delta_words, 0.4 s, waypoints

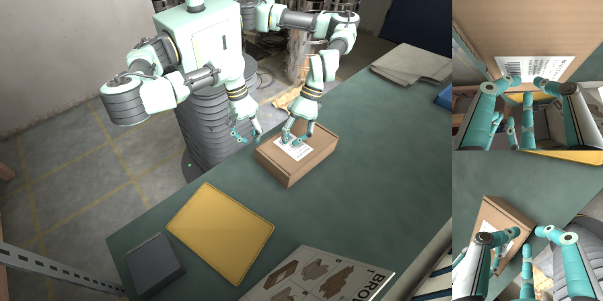R 25 585 507, 22 94 -26, -58 34 74, 30, tips 0 -23 146, 20 12 147, -20 11 147. L 153 620 517, -35 86 -36, 89 18 -42, 24, tips 0 20 147, 19 -10 147, -16 -9 146. Base. Camera 1503, -8 78 61, 100 10 0

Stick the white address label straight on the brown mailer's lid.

R left 10 up 4 near 8 tipleft 1 open 1t500500500i500500500m500500500 L left 4 down 18 away 6 tipaway 0 close 1t500500500i499500500m500500500 B500500500
